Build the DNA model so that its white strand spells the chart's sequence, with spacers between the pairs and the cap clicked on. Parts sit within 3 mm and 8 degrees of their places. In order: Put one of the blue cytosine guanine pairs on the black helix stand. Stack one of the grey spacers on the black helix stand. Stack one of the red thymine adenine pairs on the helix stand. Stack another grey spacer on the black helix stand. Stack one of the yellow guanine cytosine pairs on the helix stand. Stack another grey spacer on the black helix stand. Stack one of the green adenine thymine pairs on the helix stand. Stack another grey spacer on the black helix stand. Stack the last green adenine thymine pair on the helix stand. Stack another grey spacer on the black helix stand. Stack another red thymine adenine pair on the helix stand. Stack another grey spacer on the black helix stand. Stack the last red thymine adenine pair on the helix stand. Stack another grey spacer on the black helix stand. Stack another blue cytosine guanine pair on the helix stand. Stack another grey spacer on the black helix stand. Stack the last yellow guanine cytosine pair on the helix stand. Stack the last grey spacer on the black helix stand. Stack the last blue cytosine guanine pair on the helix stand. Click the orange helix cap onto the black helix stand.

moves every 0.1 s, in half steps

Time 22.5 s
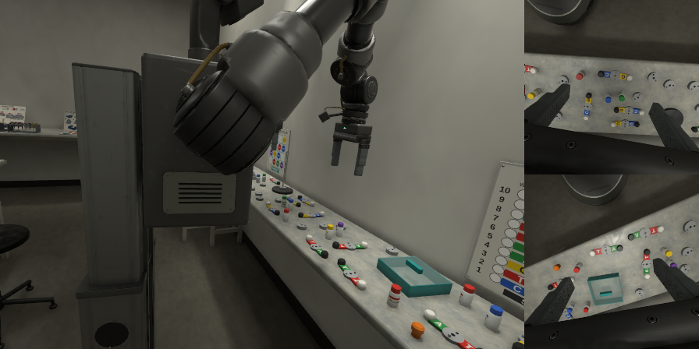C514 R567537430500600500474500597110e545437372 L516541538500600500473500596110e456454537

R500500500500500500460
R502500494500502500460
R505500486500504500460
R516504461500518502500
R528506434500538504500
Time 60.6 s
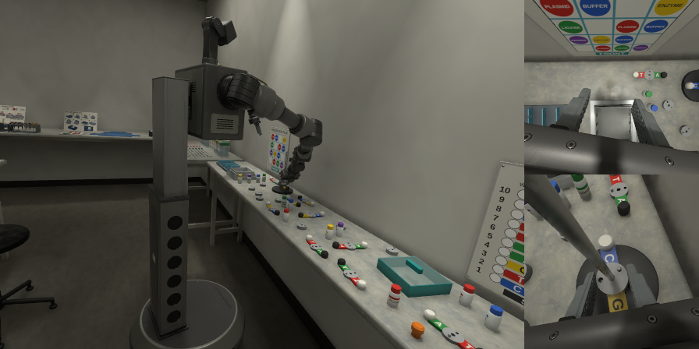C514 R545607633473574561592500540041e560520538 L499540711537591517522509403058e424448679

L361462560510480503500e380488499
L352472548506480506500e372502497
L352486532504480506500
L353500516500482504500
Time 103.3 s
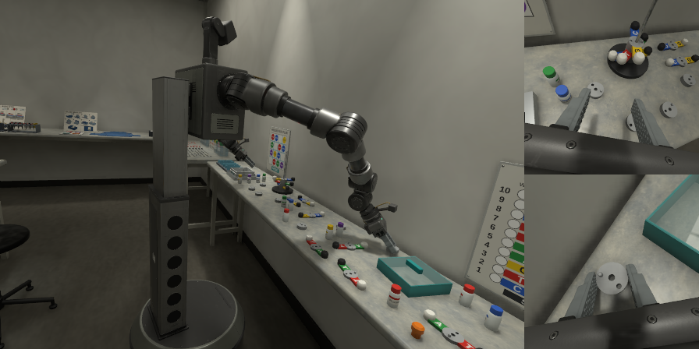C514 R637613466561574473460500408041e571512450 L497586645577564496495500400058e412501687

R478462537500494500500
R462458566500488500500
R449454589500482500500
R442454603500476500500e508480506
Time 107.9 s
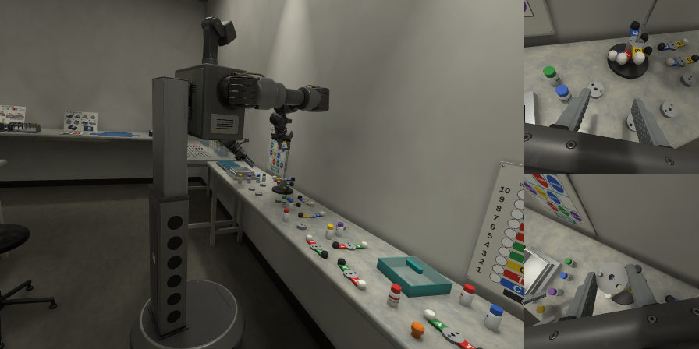C514 R542551629528574560591499458041e563484543 L497586645577564496495500400058e412501687

R523504523
R519504517
R511506511
R506510506
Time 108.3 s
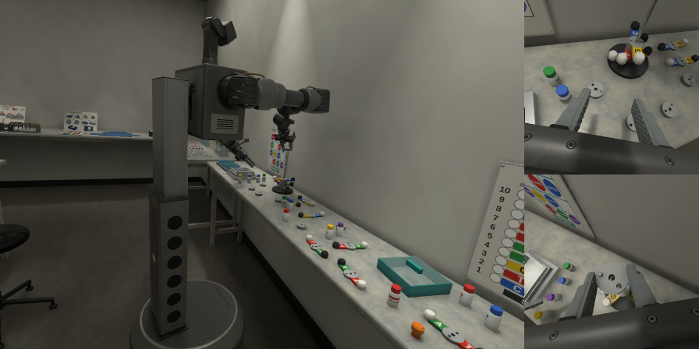C514 R546552632527575561591500459041e564486542 L497586645577564496495500400058e412501687

R500514502
R500518500
R500516498
R500510498
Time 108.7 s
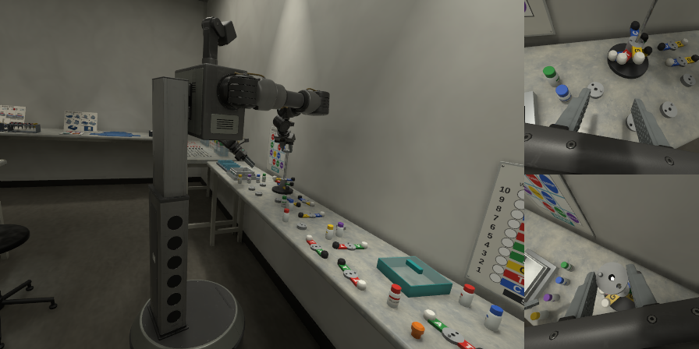C514 R546556633527575561591500459041e564488542 L497586645577564496495500400058e412501687

hold
hold
hold
R500508500
R500520500
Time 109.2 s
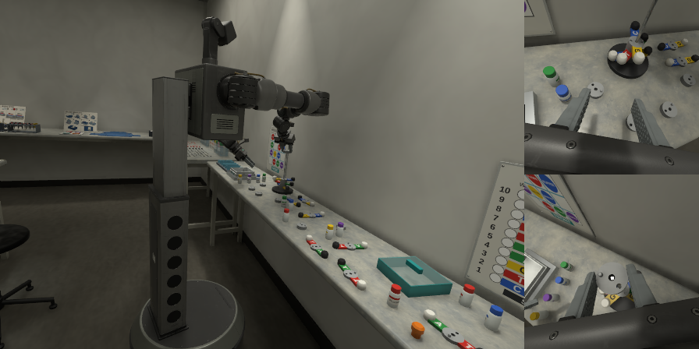C514 R546557633527575561591500459041e564489542 L497586645577564496495500400058e412501687

R500542500e496520502
R500560500e494532502
R500582500e496554498
R500598500e494568496
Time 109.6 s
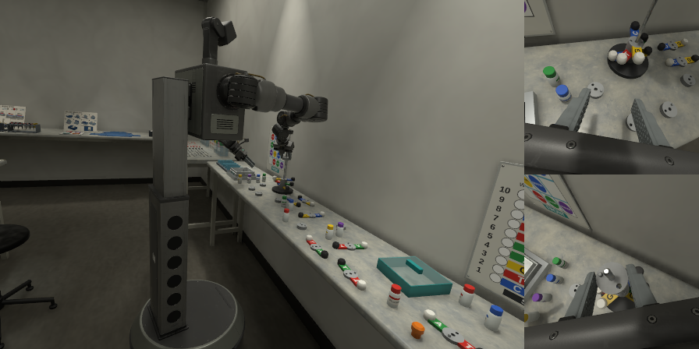C514 R546569633528575561591500459041e563495543 L497586645577564496495500400058e412501687

R500610500
R500610500
R500596500
R500578500
